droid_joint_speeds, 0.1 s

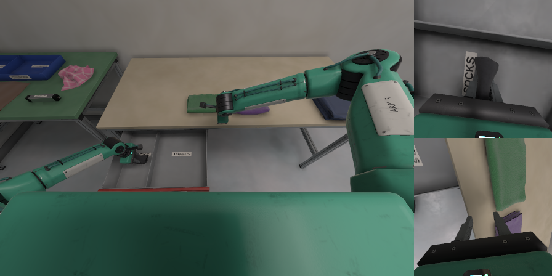R joints 92 24 -117 104 52 -63 6, 621 -70 870, 49 0 -87, 87 1 49, 49. L joints 21 62 -56 96 60 -55 -60, 469 420 650, 12 -11 -99, -99 0 -12, 23. Torso joints 651. Base. Head 0 57. Camera 124 2 1428, 54 0 -84, 0 -100 0

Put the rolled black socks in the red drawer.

[0.00, 0.00, 0.00, 0.00, 0.00, 0.00, 0.00, 0.55, 0.08, -0.13, 0.00, -0.21, 0.04, -0.02, -0.13, 0.80, 0.000, 0.000, 0.000, 0.00, 0.00, 0.00]
